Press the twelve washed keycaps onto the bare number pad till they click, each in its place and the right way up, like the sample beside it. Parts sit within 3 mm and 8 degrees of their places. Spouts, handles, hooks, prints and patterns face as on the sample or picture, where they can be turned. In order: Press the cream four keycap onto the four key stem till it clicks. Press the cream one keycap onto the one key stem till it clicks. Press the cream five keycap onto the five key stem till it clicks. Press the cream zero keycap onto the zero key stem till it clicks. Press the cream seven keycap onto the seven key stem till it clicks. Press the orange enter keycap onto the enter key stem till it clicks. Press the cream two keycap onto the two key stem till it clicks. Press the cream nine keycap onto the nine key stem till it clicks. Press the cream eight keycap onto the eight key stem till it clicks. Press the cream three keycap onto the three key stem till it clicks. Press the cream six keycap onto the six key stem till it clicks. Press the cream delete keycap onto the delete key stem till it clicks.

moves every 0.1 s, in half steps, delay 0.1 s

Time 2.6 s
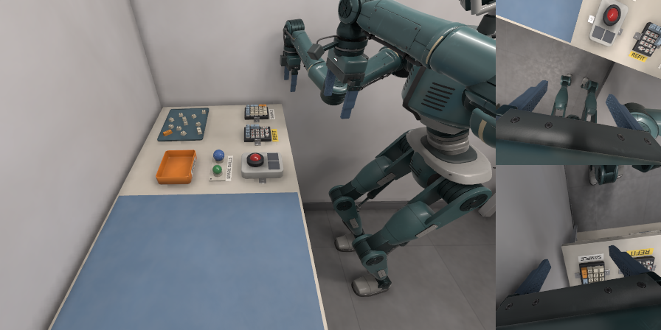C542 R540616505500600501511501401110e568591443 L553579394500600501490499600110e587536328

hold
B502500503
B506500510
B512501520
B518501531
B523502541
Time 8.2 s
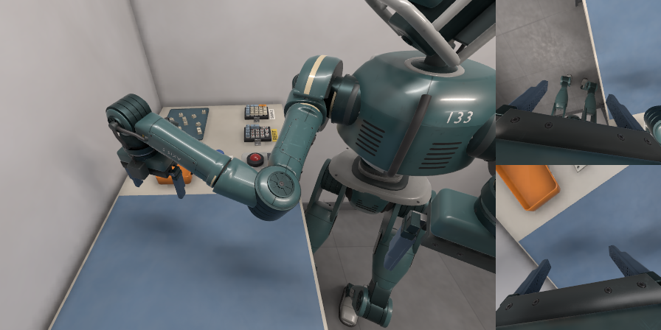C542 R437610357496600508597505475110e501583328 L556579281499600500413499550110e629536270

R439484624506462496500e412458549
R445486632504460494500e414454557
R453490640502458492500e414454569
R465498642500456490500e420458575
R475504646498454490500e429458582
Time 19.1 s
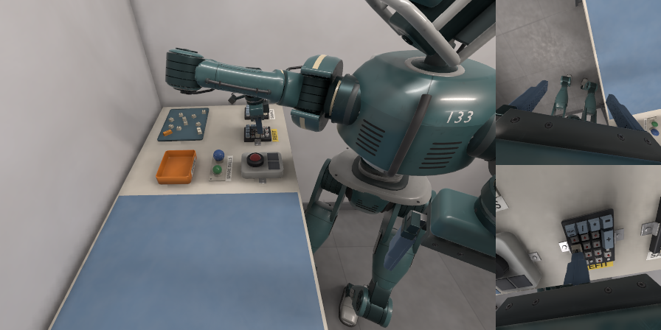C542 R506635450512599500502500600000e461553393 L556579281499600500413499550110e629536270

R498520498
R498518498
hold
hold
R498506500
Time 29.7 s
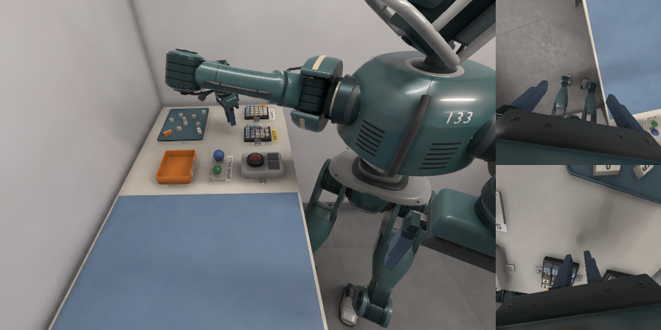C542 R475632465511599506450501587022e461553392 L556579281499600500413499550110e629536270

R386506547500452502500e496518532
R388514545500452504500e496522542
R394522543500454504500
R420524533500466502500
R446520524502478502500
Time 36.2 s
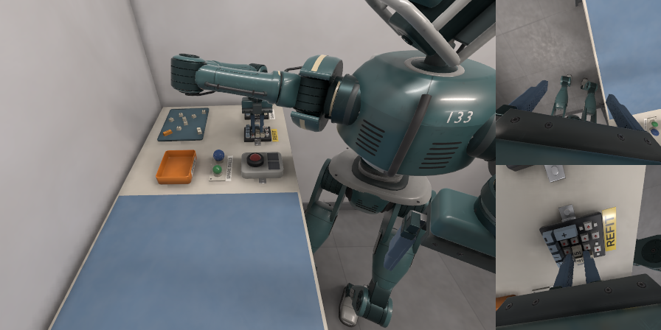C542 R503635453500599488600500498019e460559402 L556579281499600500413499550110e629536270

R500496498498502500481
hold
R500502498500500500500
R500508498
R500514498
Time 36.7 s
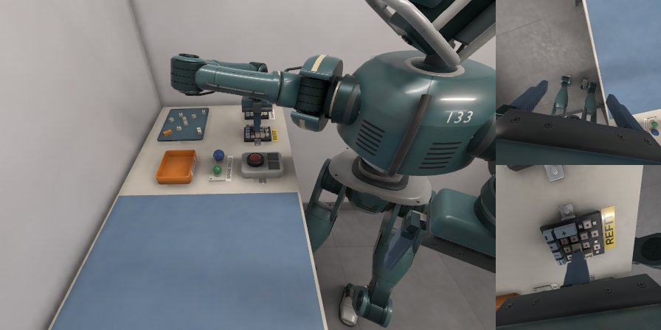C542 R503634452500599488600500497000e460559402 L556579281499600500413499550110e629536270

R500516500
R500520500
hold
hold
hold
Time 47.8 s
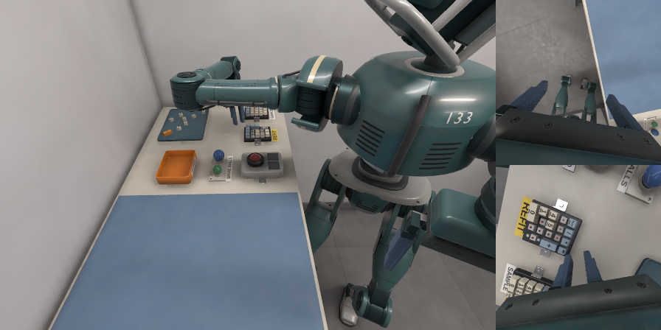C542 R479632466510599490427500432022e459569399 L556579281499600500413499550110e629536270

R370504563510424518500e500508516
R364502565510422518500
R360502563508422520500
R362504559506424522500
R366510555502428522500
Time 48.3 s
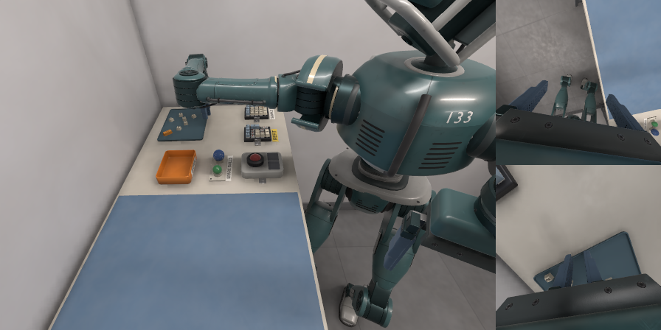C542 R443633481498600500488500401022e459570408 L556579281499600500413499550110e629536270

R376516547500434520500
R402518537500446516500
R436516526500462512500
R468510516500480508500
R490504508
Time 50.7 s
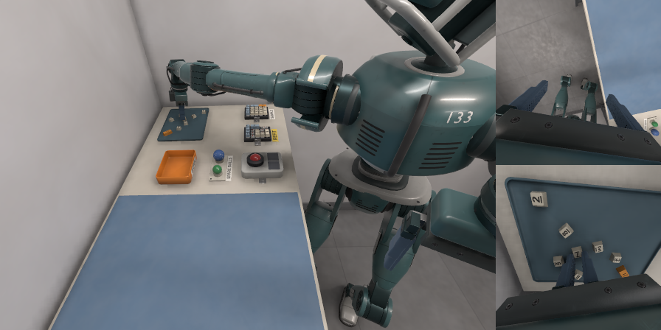C542 R421641488488599496530500405014e465572427 L556579281499600500413499550110e629536270

R506456500
R520450490500502500500
R540458480500506500500
R568476464500510500500
R592492453498512498500
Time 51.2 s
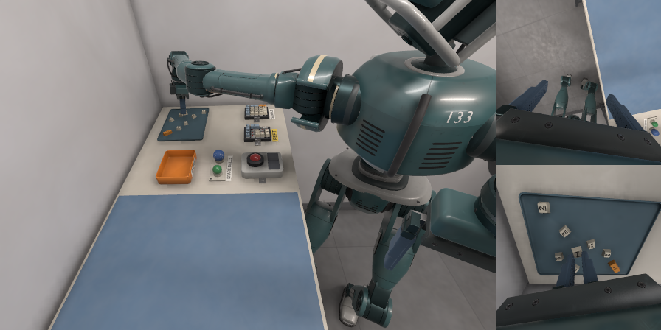C542 R427631486488599497527501404014e461569416 L556579281499600500413499550110e629536270

R606500445498512498500e485496416
R610502443498512498500e488502424
R608502443500512498500
R612502443500512496500
R610504443498514496500
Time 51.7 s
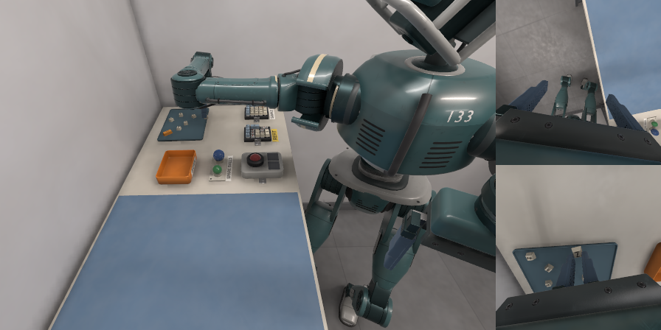C542 R451630473487599499517501402014e459569400 L555578281499600500413499550110e629536270

R610502443498514498500
R610502443498514498500
R610502445498512498500
R608504445498512498500e500504490
R600508447498512498500
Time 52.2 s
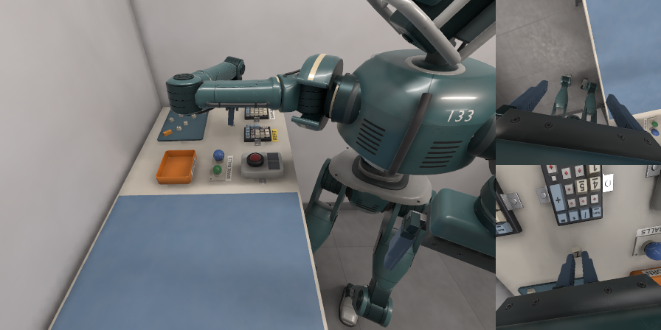C542 R480630459487599500505501400014e459567391 L556579281499600500413499550110e629536270

R578508459498510498500
R552508472498506498500
R526504488
hold
hold
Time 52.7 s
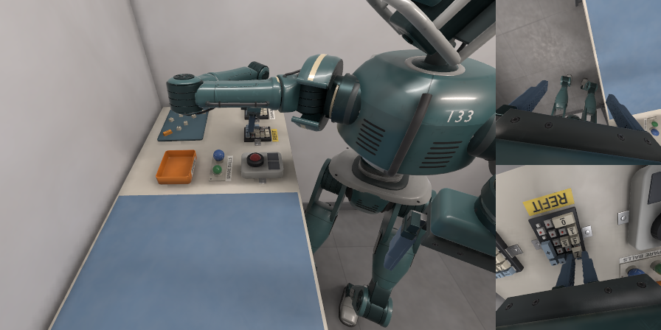C542 R497632450487599501498500400014e459567391 L556579281499600500413499550110e629536270

R500502500
hold
hold
hold
R498506500
R496512500
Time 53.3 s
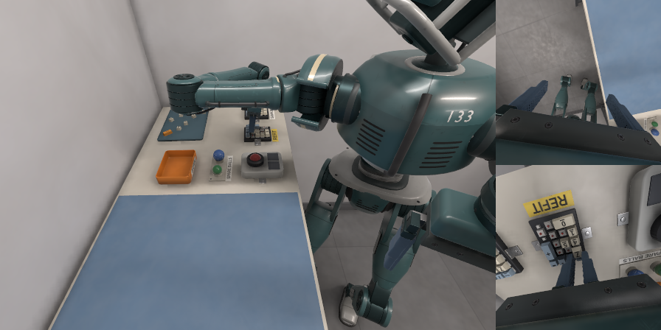C542 R497632450487599500498500400014e459567392 L556579281499600500413499550110e629536270

R498514500
R498514500
R500512500
R500508500
R500504500
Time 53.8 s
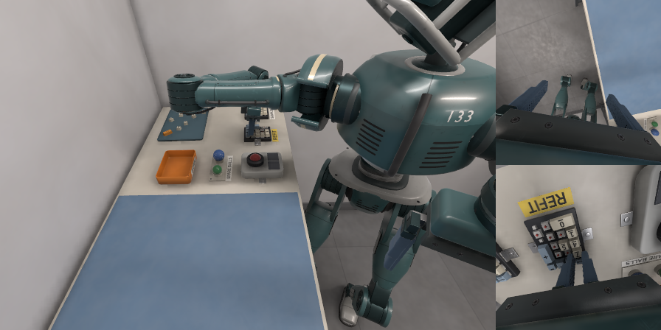C542 R497636450487599500498500400014e459567392 L556579281499600500413499550110e629536270

R500502500500498500505
hold
hold
hold
hold
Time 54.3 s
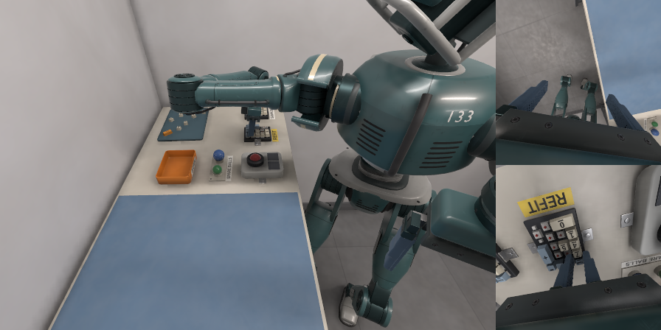C542 R497636450487599500499500400019e459567392 L556579281499600500413499550110e629536270

hold
R498498502
R496492502500502500497
hold
R498496500500500500483
hold
R498502500
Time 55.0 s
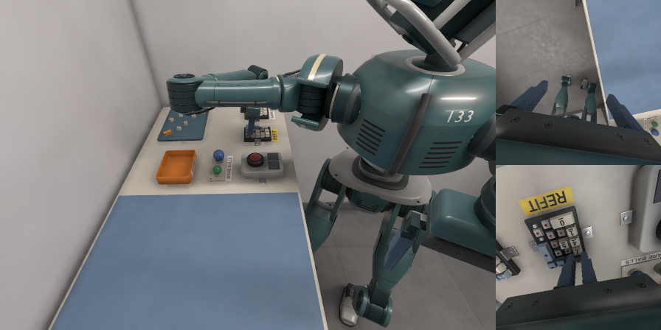C542 R496635450487599500499500400003e459567391 L556579281499600500413499550110e629536270

R500508500
R500514500
R500516498
R500522498
hold
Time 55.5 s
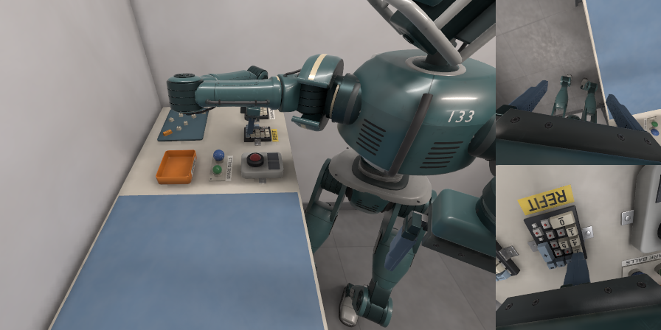C542 R496635450487599501499501400000e459567392 L556579281499600500413499550110e629536270

hold
hold
R500508500
R496496500498498498512
R476486504500494500500
R448480508500488500522
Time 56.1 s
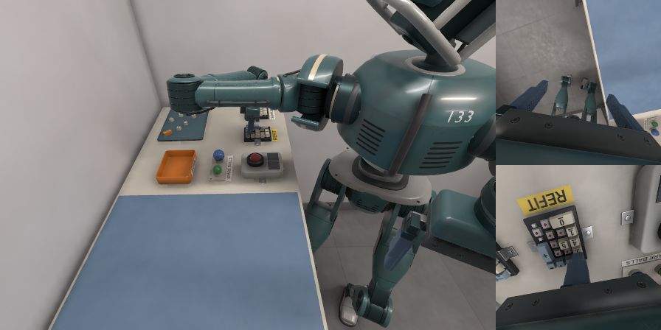C542 R495635451488599500500500400005e459567390 L556579281499600500413499550110e629536270

R416486511500482500500
R392496515500476500500e504502464
R380500515500472502500e504506476
R378500515500472502500
R378500517500472502500
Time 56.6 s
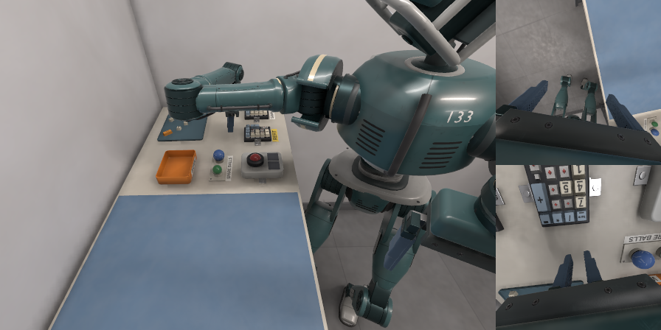C542 R470633453488599497519500402022e460567383 L556579281499600500413499550110e629537270

R378500517502472502500
R376500517502472502500
R378500517500472502500
R378500519500472502500
R378504519500472502500
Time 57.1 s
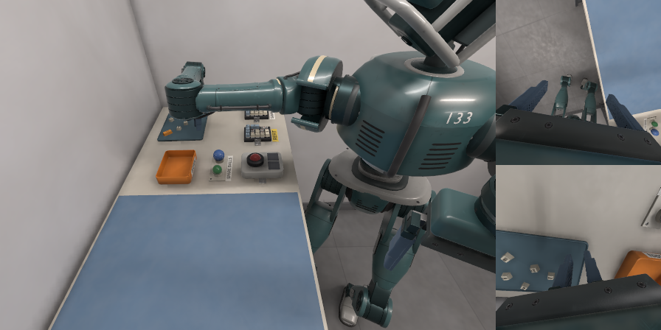C542 R441633457490599495541499409022e459567387 L556579281499600500413499550110e629537270

R380512517502472504500
R386520515502474504500
R412522513500480504500
R442520512500486502500
R472512508
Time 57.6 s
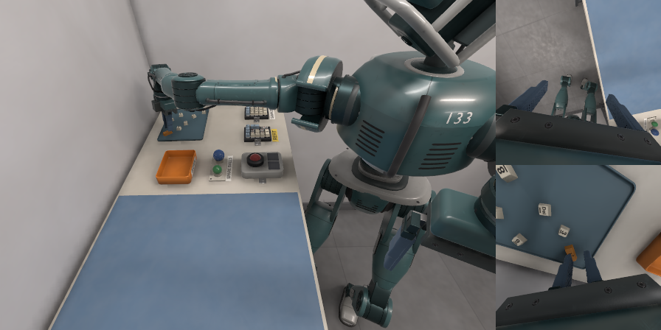C542 R412636460491599493561500421022e459571403 L556579281499600500413499550110e629537270

hold
hold
hold
hold
R500508500
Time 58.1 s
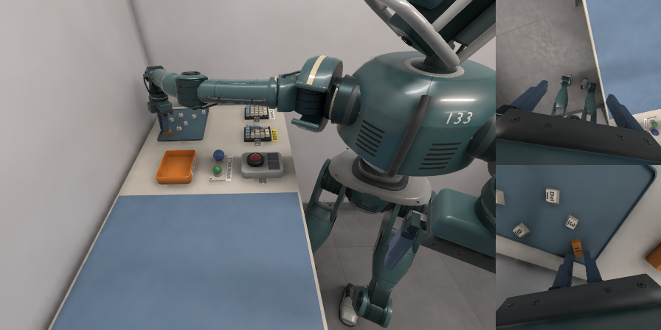C542 R409638461491599492563500423022e459572407 L556579281499600500413499550110e629537270

R500514500
R502516502
R502512502
R500508502
R500504500
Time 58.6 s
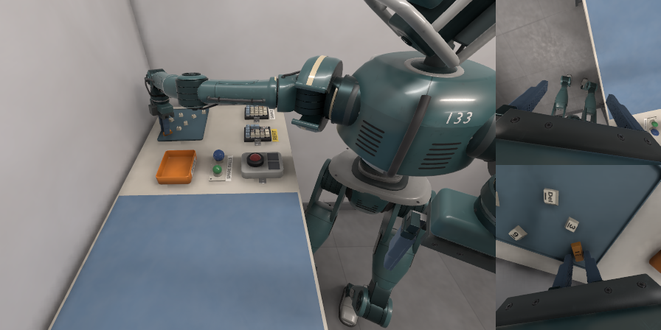C542 R409641461491599492564500423022e459572407 L556579281499600500413499550110e629537270

hold
R500500500500502500490
hold
hold
hold
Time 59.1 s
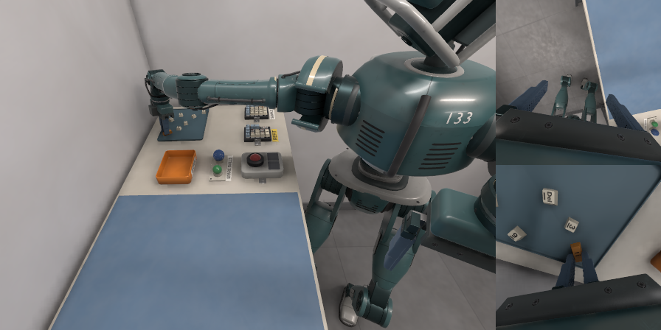C542 R409641461491599492563500422014e459573407 L556579281499600500413499550110e629537270

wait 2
R500476500
R504454500
R522448500500504500500
R548458500500508500500e494492462
R580476503500516500500e496496446
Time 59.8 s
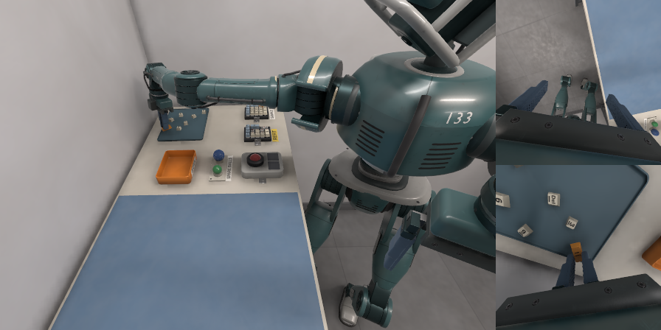C542 R411634461490599493562500422014e459570405 L556579281499600500413499550110e629537270

R606494503500520498500e498492446
R620502501498524498500e500488454
R624502501498524498500e500496468
R628502501498526498500
R626504503500526498500
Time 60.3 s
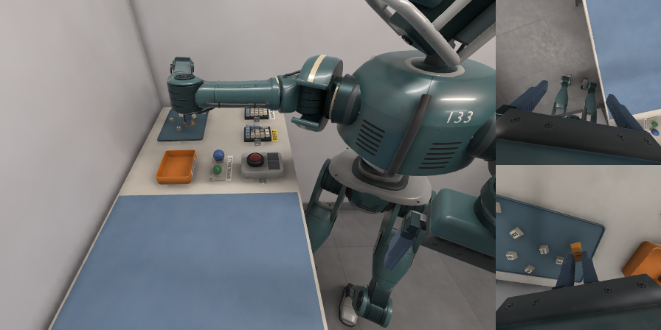C542 R437630462488599494547501412014e459568393 L556579281499600500413499550110e629536270

R624504503500524498500
R626502503498524496500
R624502503498524496500
R624502503498524498500
R626502503500526498500
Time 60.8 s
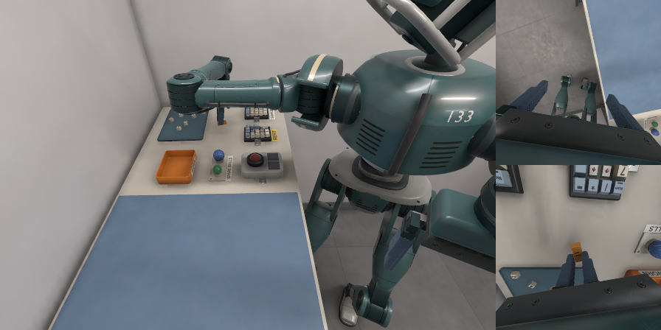C542 R469631463488599497526500403014e459567393 L556579281499600500413499550110e629536270

R624502503500526498500
R622506503498524498500e504514568
R612508503498522500500
R588508503500518498500
R556508500500512498500
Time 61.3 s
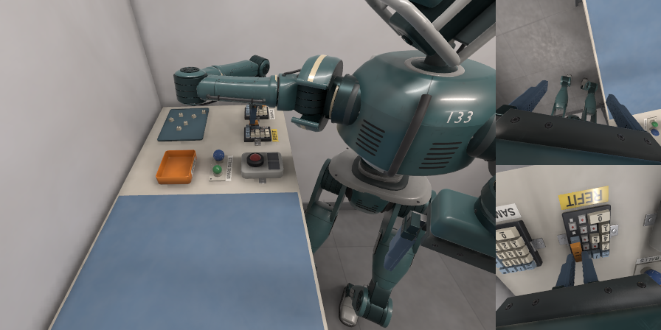C542 R501632464487599499504500400014e460569409 L556579281499600500413499550110e629536270

R526506500
R510502500
hold
hold
hold
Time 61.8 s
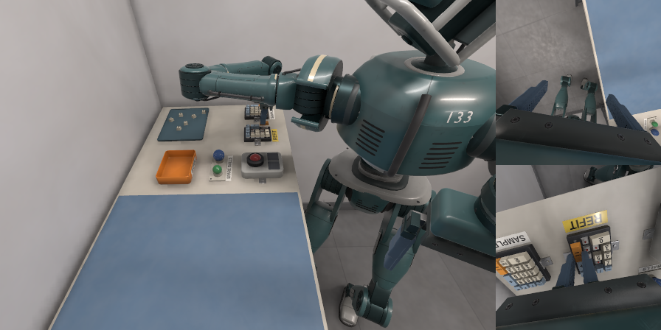C542 R509632464488599500499500400014e461569414 L556579281499600500413499550110e629536270

R502506500
R502510502
R502514502
R502512500
R502510500
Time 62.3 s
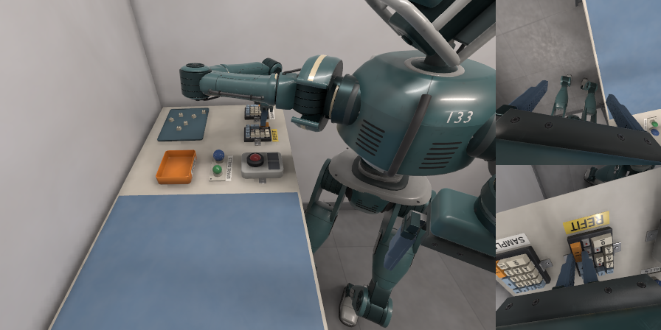C542 R509635465488599500499500400014e461569415 L556579281499600500413499550110e629536270

R500506500
hold
R500502500500500500505
hold
hold
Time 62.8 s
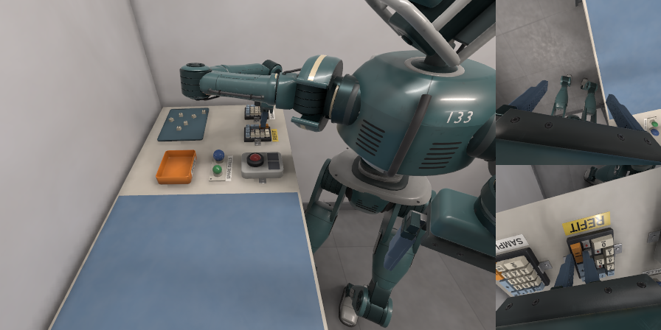C542 R509636465488599500499500400019e461569416 L556579281499600500413499550110e629536270

hold
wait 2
R500494500
R498488500500500500497
R498490500
R496494500500500500482
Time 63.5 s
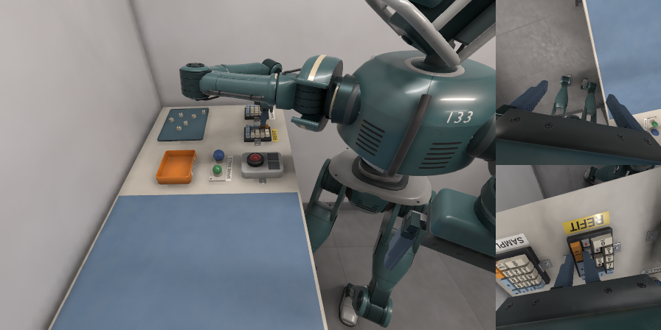C542 R509634465488599500499500400016e461569415 L556579281499600500413499550110e629536270

R498500500
hold
R500508500
R500512500
R500516500
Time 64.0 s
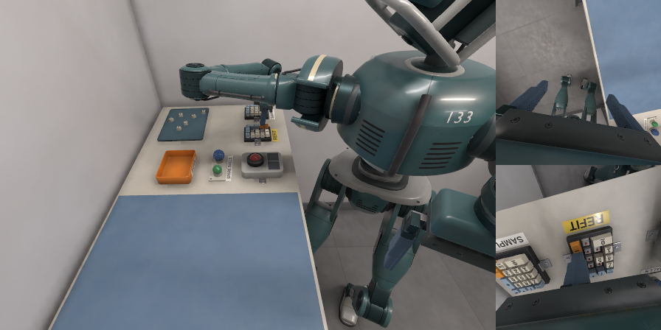C542 R509635465488599500499500400000e461569415 L556579281499600500413499550110e629536270

R498518498
R498518500
hold
hold
R498506500
R494496502498500500512
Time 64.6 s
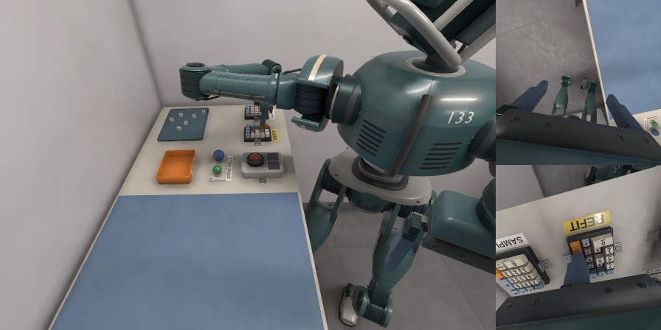C542 R509635465488599501499500400000e461569415 L556579281499600500413499550110e629536270

R476488514
R454482530500500500522
R426488546502498500500
R404496557
R392500563500498500500
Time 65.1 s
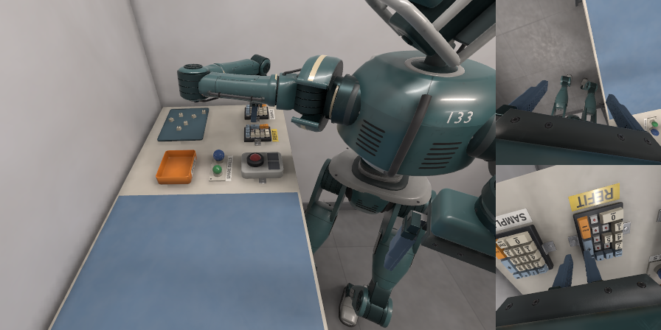C542 R497633472488599500500500400022e460569412 L556579281499600500413499550110e629536270

R390500565500498500500
R390500565502498502500
R388500567502498502500
R390502567
R392506567502498502500
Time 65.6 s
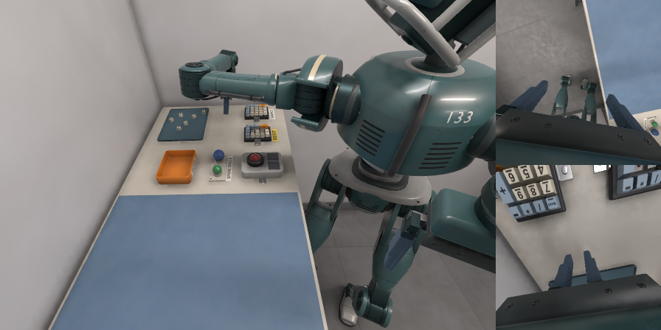C542 R465632490488599499502500400022e461569417 L556579281499600500413499550110e629536270

R392514563502498502500
R396520561502498502500
R420522547
R448518532
R476510516
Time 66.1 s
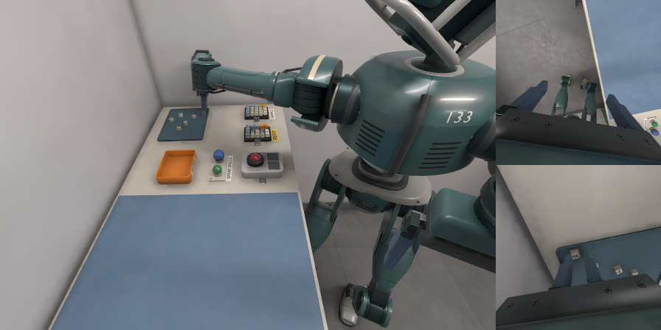C542 R442637503488599499503500400022e467571431 L556579281499600500413499550110e629536270

hold
R500500502
hold
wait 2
R498506500
R498512498
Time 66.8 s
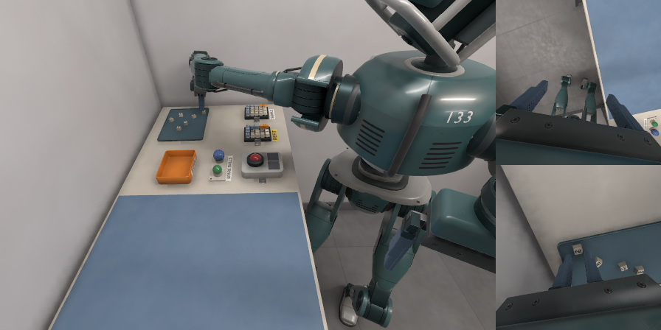C542 R441637503488599500503500400022e468571432 L556579281499600500413499550110e629536270

R498516498
R498512500
R500506500
R500504500
R500502500
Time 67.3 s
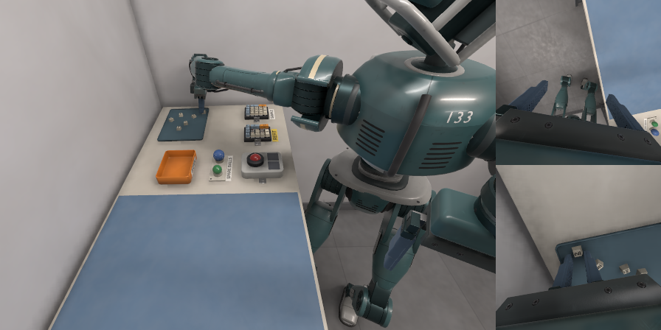C542 R441640503488599500503500400022e468571433 L556579281499600500413499550110e629536270

hold
hold
R502500500500500500490
hold
hold
hold
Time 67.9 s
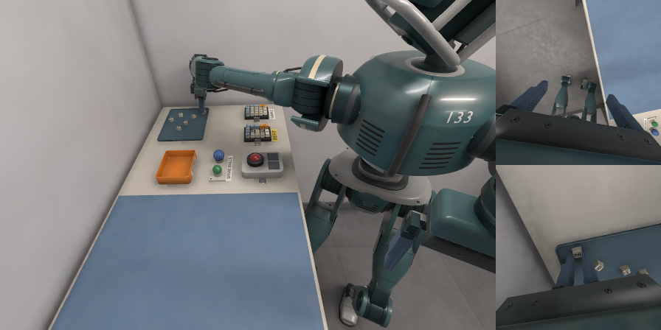C542 R441640503488599500503500400015e468571433 L556579281499600500413499550110e629536270

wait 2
R500478500
R502456498500496500500
R518450486500486500500
R542460468500474500500
R572478444500454502500e472498442
